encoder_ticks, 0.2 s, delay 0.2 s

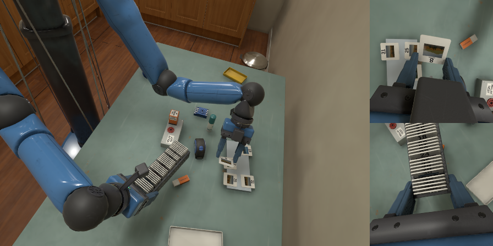R joints -25 55 46 38 -101 93, 590 170 169, -30 53 -79, 87 49 0, 62. L joints 40 30 86 33 -108 -65, 560 470 123, 38 -35 -86, -62 -78 4, 49. Torso joints 639. Base. Camera 822 127 773, -53 31 -79, 38 92 11
1765,2671,2570,2486,895,3108,62,2504,2391,3026,2420,814,1305,49,639,0,0,2048

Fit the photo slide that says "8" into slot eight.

1766,2670,2571,2489,895,3108,52,2504,2362,3090,2599,831,1837,44,639,0,0,2048
